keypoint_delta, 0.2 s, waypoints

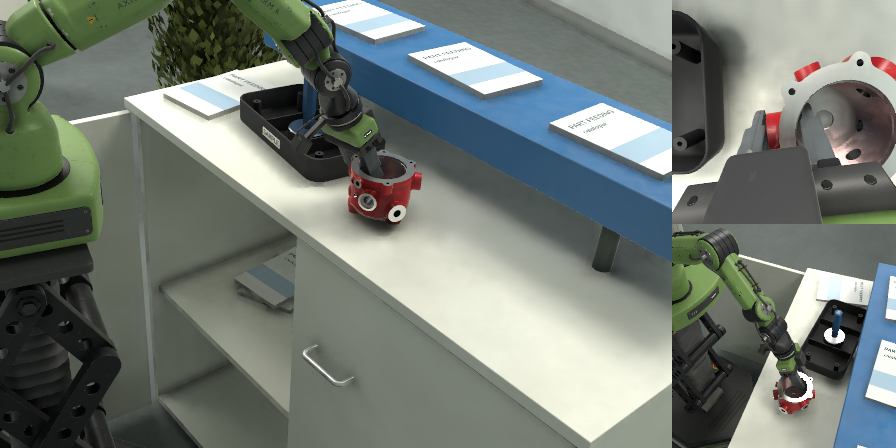R 96 703 1295, 36 90 23, 66 -7 -75, 35. Camera 1663, 3 53 85, 100 -6 0

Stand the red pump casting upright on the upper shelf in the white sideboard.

R495471498511499491498499506
